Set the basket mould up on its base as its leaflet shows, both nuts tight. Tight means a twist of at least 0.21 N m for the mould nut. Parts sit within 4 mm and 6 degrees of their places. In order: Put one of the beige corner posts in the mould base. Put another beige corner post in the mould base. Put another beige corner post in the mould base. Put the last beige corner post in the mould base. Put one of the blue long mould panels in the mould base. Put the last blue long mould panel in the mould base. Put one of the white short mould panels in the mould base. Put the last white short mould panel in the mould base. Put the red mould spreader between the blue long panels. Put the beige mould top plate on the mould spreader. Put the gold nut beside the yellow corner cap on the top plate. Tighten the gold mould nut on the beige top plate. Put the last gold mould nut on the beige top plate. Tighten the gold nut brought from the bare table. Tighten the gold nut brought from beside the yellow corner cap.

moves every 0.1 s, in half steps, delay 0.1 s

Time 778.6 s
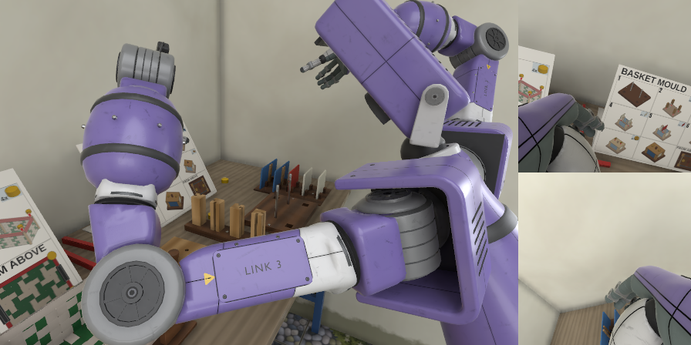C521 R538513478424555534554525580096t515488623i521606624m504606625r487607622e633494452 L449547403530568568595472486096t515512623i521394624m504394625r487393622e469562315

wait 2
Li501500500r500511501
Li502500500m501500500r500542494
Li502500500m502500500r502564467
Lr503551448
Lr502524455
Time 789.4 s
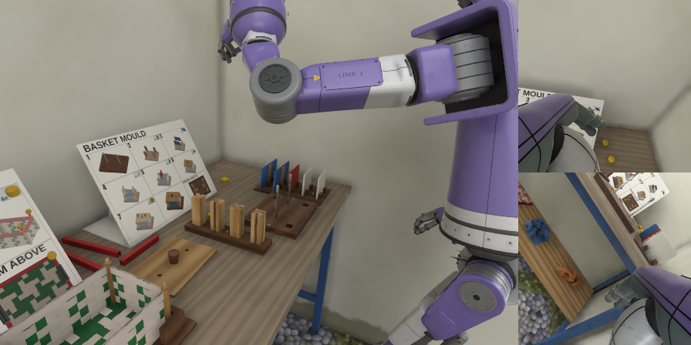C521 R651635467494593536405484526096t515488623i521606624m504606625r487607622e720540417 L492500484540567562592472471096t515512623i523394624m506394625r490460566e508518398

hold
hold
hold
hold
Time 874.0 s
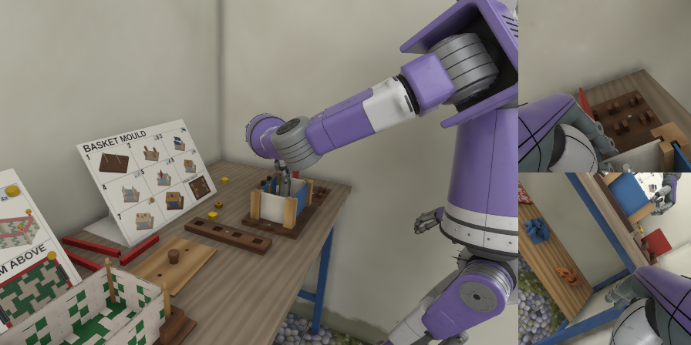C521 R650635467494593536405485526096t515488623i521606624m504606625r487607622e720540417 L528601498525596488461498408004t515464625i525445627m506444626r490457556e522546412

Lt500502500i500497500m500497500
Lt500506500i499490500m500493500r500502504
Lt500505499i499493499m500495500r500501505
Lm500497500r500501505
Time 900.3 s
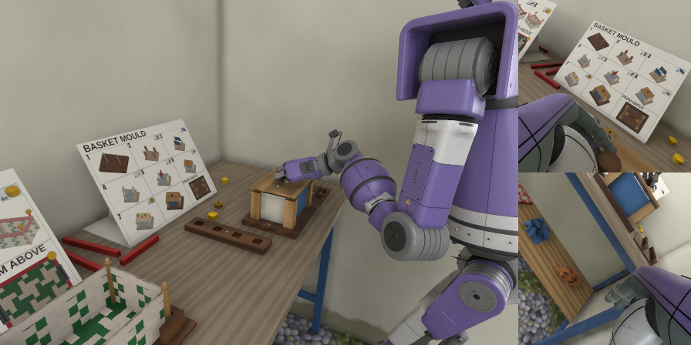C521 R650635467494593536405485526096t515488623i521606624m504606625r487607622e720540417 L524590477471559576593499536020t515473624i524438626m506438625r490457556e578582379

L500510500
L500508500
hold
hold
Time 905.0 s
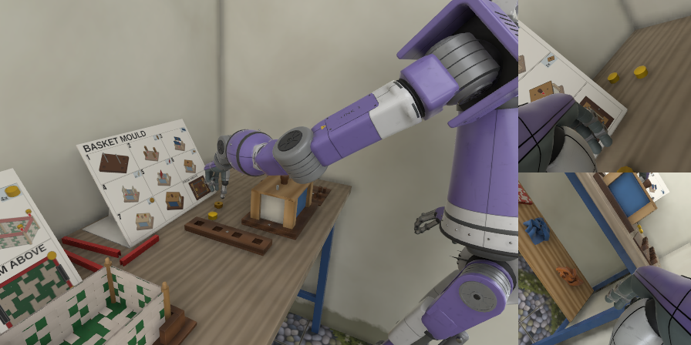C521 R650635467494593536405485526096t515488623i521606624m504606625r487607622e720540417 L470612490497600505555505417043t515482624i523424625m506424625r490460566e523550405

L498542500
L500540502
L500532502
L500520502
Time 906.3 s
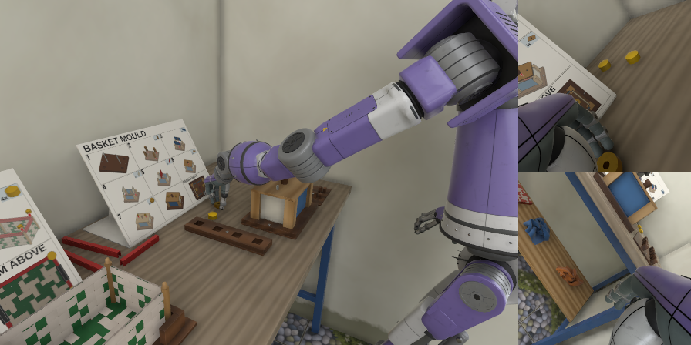C521 R650635467494593536405485526096t515488623i521606624m504606625r487607622e720540417 L470623490497600504555505417030t515475624i523430625m506430625r490460566e526552411

Lt500496500i500505500m500505500
Lt500495500i500505500m500505500
Lt500499500i500501500m500501500
Lt501492498i500502499m500503498r500500499
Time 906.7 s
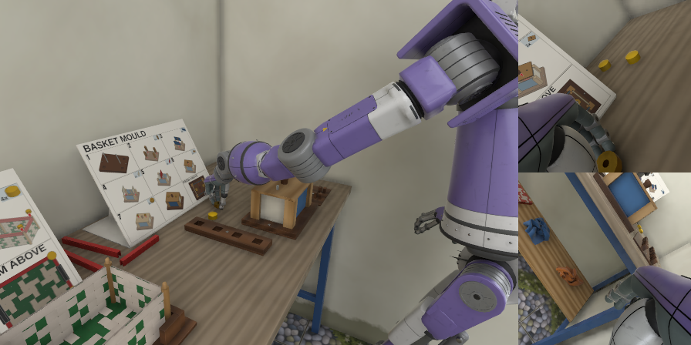C521 R650635467494593536405485526096t515488623i521606624m504606625r487607622e720540417 L470622490497600505555505417024t515473625i524435626m506435626r490460566e526552411

Lt501485496i499505498m500505497r500500497
Lt502482495i499508498m500508497
L500496500i499508498r500500497
L500484500i499510497m500509497r500500497
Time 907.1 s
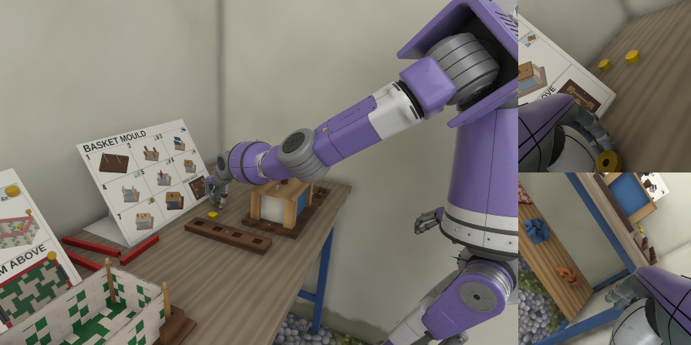C521 R650635467494593536405485526096t515488623i521606624m504606625r487607622e720540417 L470623490497600504555505417021t515471624i524434625m506435625r490460563e526552411

L502466498
L509444496500492500500t501483495r500500497
L518426489500484500500i498509498r500499497
L534406484500472500500
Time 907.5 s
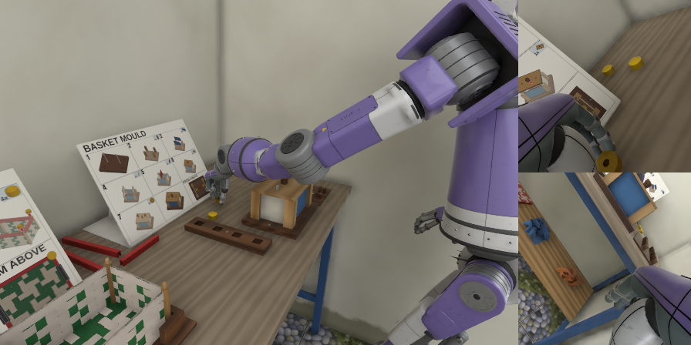C521 R650635467494593536405485526096t515488623i521606624m504606625r487607622e720540417 L471614489497600504558505419021t515471624i524435625m506436625r490460560e524552403

L547394476500460500500e488494445
L556388472500454500500r500499498
L563392469500452500500
L583426459498448498500
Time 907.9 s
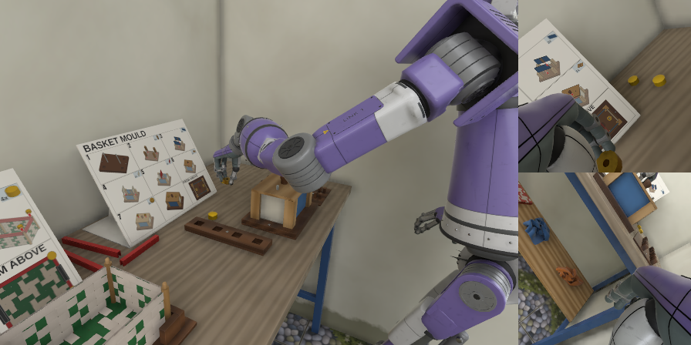C521 R650635467494593536405484526096t515488623i521606624m504606625r487607622e720540417 L481593484495600504578506438021t515471624i523435625m506436625r490458557e522551394

L603460448498444498500m500508497r500499499
L610490443498440498500
L605496448498436498500
L574500465498452500500
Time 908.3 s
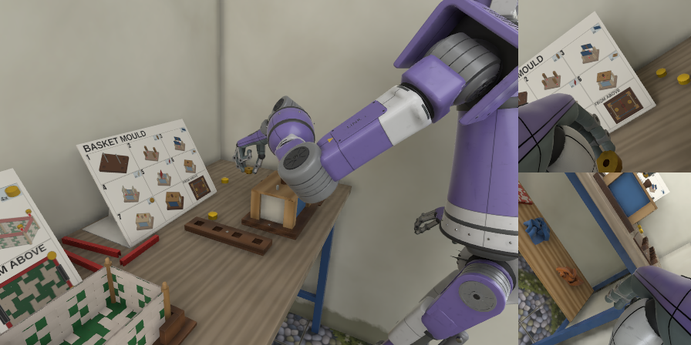C521 R650635467494593536405485526096t515488623i521606624m504606625r487607622e720540417 L498585475495600502595506468021t515471624i523435625m507435625r490457556e526556392

L540502481498472500500e513514517
L522502490498486498500
L520502492498488498500
L522498500500490500500e498496512
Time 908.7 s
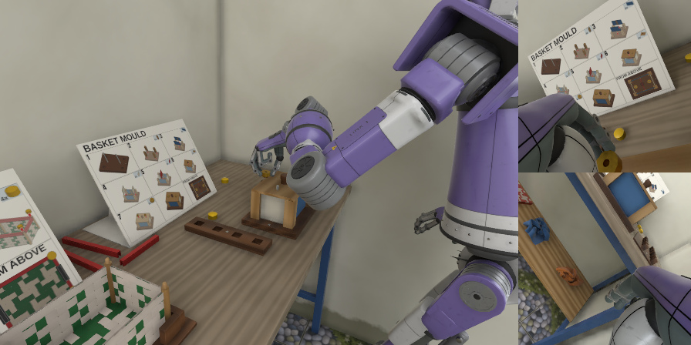C521 R650635467495593536405485526096t515488623i521606624m504606625r487607622e720540417 L509585470495600501600505494021t515471624i523435625m507435625r490457556e531561396

L532492516502496500500e450444517
L524496502500492500500e408384511
L509506473496482497500e416384503
L504508466496480497500e455428500
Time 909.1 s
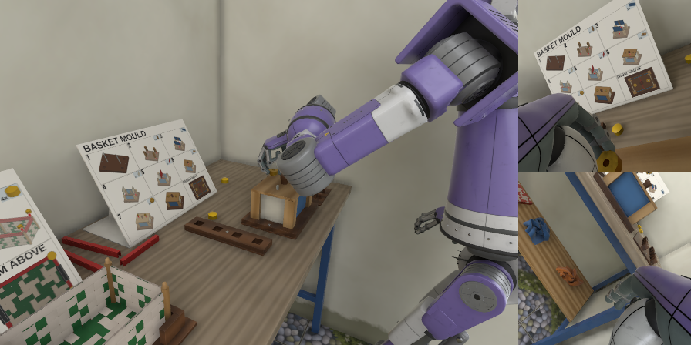C521 R651635467494593536405485526096t515488623i521606624m504606625r487607622e720540417 L515584471494600502600506498021t515471624i523435625m507435625r490457556e522551398

L514508480498486498500e484472507
L516512493500490498500e494488509
L511524494498492498500e501500506
L507518497
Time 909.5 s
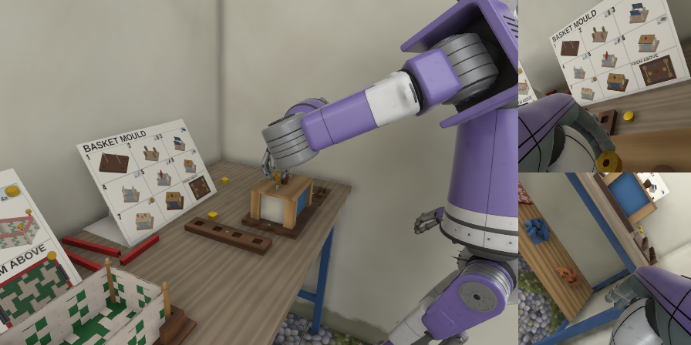C521 R650635467494593536405485526096t515488623i521606624m504606625r487607622e720540417 L517586466495600500599505509021t515471624i523435625m507435625r490457556e516541399

L502506498
hold
Lt503483494
hold
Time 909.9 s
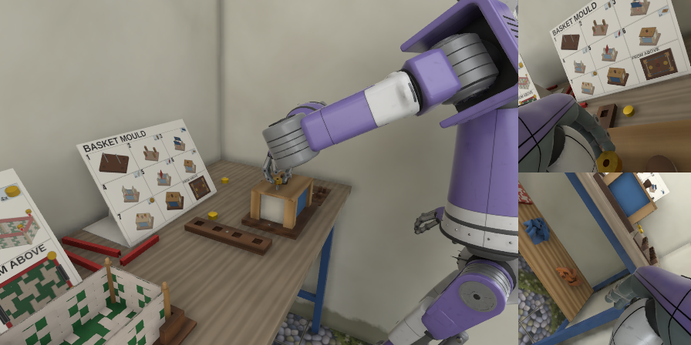C521 R650635467494593536405485526096t515488623i521606624m504606625r487607622e720540417 L517588466495600499599505511021t515471624i523435625m507435625r490457556e516541399

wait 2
L498498500
hold
Lt501483495
hold
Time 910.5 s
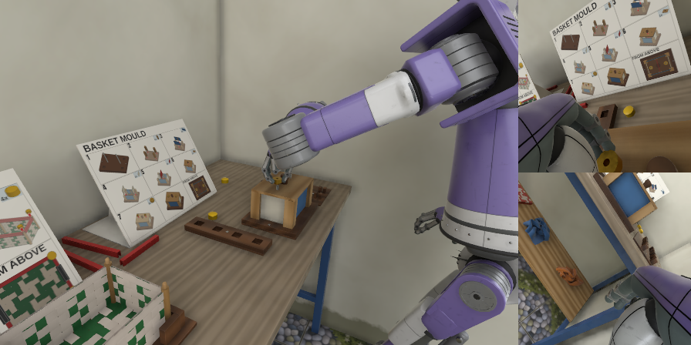C521 R650635467494593536405485526096t515488623i521606624m504606625r487607622e720540417 L517588466495600499599505511021t516471624i524435626m507436625r490457556e516541399

hold
L502500500502500502500
L504502499504500503500
L506506499
L504508499502500500500
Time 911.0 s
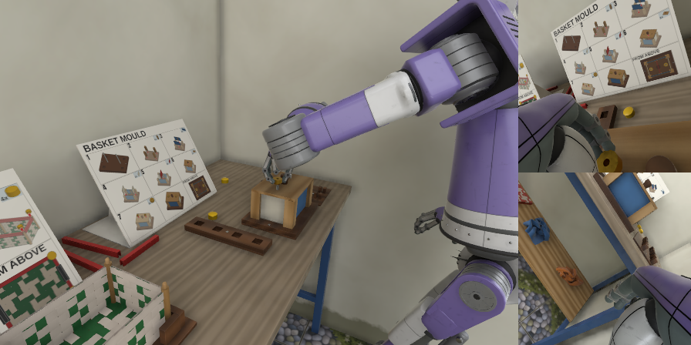C521 R650635467494593536405485526096t515488623i521606624m504606625r487607622e720540417 L518589466494600501599506511021t516471624i524435626m507436625r490457556e517542399

L502512500
L500512500
L500512500
L500512500
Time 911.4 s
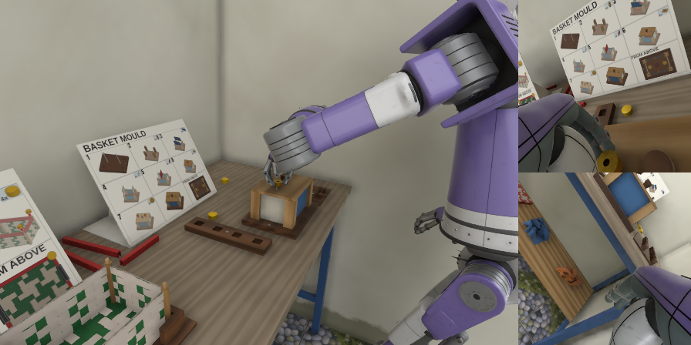C521 R650635467494593536405485526096t515488623i521606624m504606625r487607622e720540417 L518591466494600501599506511021t516471624i524435626m507436625r490457556e517543398

L500510500
hold
Lt500483495i499509497m499507498
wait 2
L500502500500512500500t501482495i499510497
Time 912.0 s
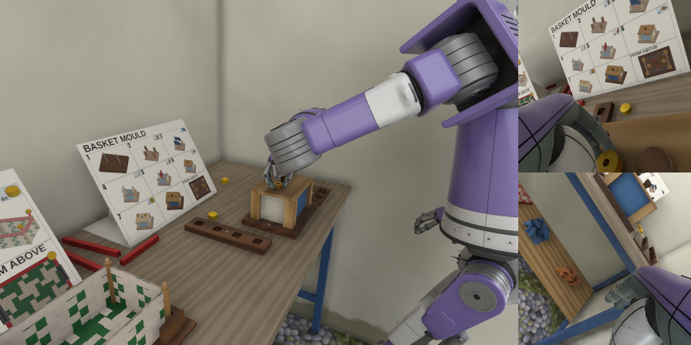C521 R650635467494593536405485526096t515488623i521606624m504606625r487607622e720540417 L518592466494600501599506511021t515471624i524435625m506436625r490457556e517543398

L500500498500526500500t501481494m500508497
L498500498500544500500
L498500498500560500500i498511497
L498500498500574500500e479454429
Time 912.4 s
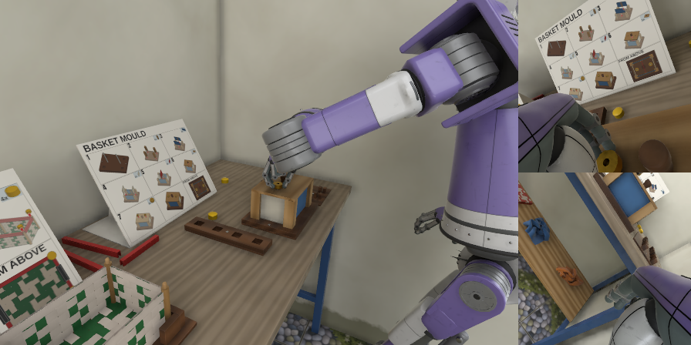C521 R650635467494593536405485526096t515488623i521606624m504606625r487607622e720540417 L518592466494600502600506495021t515471624i524435625m506436625r490457556e516541394

L498500498500582500500
L498500498500586498500
L498498498500586498500
L498498498500586500500
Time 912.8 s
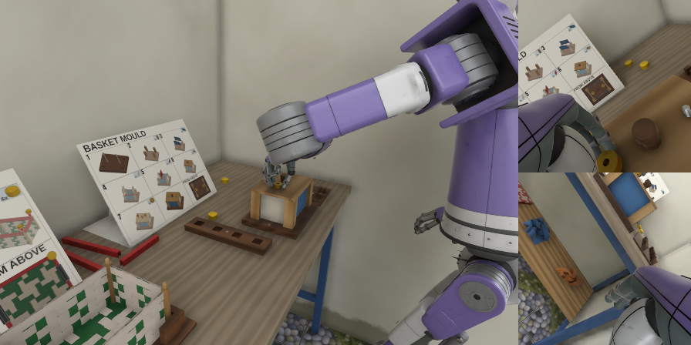C521 R650635467494593536405484526096t515488623i521606624m504606625r487607622e720540417 L518592465497600505577506437021t515471624i524435625m506436625r490457556e513529375

L498500498500588500500
L498500498500588498500
L498500498500586498500e492452486
L498498498500576498500
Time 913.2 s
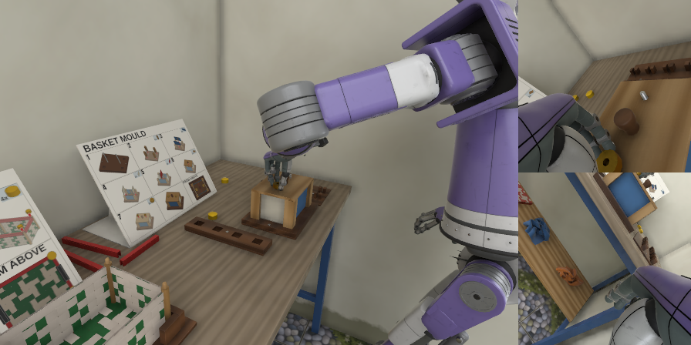C521 R650635467494593536405485526096t515488623i521606624m504606625r487607622e720540417 L518592465500600505527505404021t515471624i524434625m506435625r490457556e512521368

L498498500500566498500
L498500500500560500500
L498498500500562500500
L498498500500564500500
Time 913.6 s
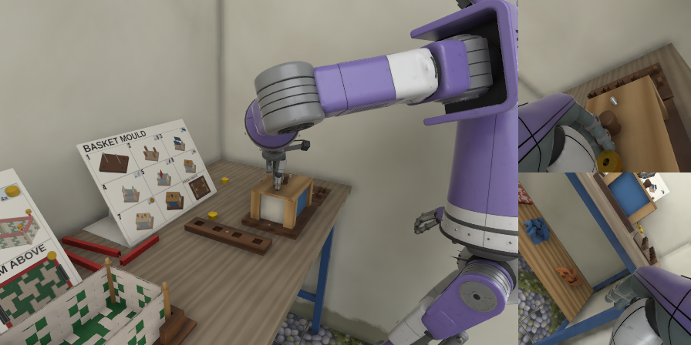C521 R650635467494593536405485526096t515488623i521606624m504606625r487607622e720540417 L517592465502600505486505401021t515470624i524434626m506435625r490457556e511517371

L498498500500568498500
L498498500500576498500
L498498500500582500500
L500498502500588500500e495516580
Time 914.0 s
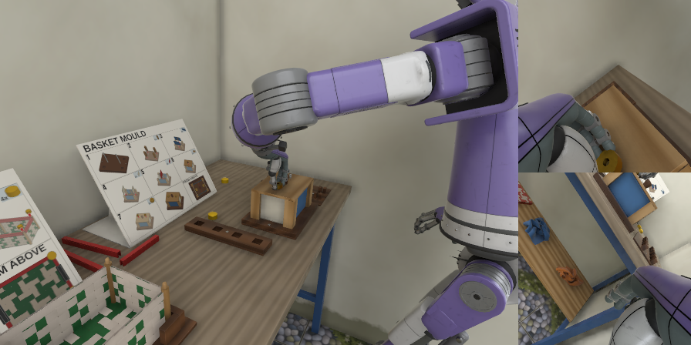C521 R650635467494593536405485526096t515488623i521606624m504606625r487607622e720540417 L517592465505600503436506424021t515470624i524434626m506435625r490457556e509522381

L500498502498588500500
L500498502498588500500
L500498500500586500500
L500498500500586500500e512500590
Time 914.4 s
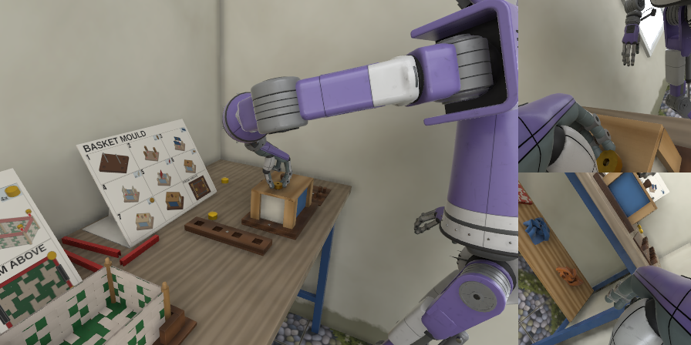C521 R650635467494593536405485526096t515488623i521606624m504606625r487607622e720540417 L517592466506600500403506475021t515470624i524434626m506435625r490457556e510524399

L500498500500586502500
L500498500498584502500e519488583
L500500500498578502500
L500500500500564502500
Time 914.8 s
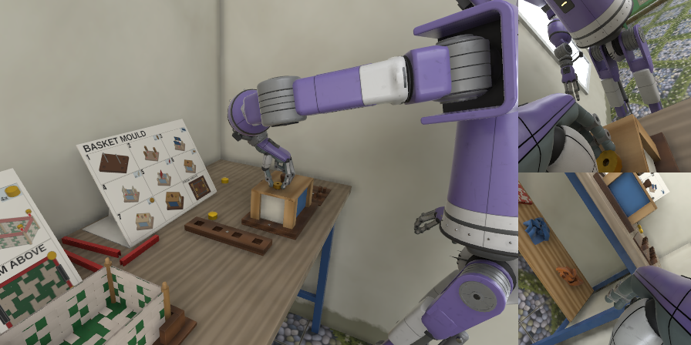C521 R650635467494593536405485526096t515488623i521606624m504606625r487607622e720540417 L517592466505600497404506527021t515470624i524434626m506435626r490457556e512524412

L500500500500542500500
L500500500500520500500
hold
hold
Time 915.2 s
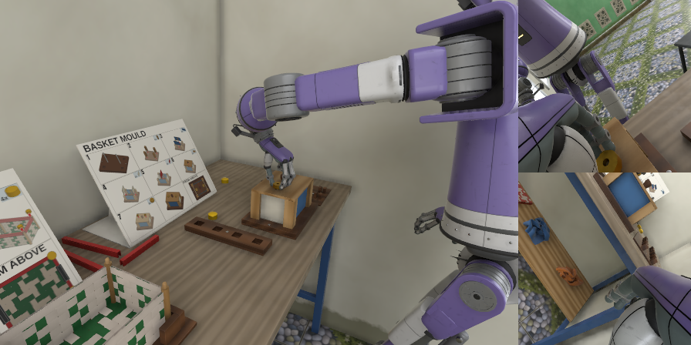C521 R650635467494593536405485526096t515488623i521606624m504606625r487607622e720540417 L517592466504600495418506557021t515470624i524434626m506435625r490457556e515523420

Lt501490498i499507498m500505498
L498498498t500499500i500501500m500501500
L498492498t500501500i500499500m500499500
L498486500500498500500t500501500i500498500m500498500
L498482500500482500500t500501500i500498500m500498500
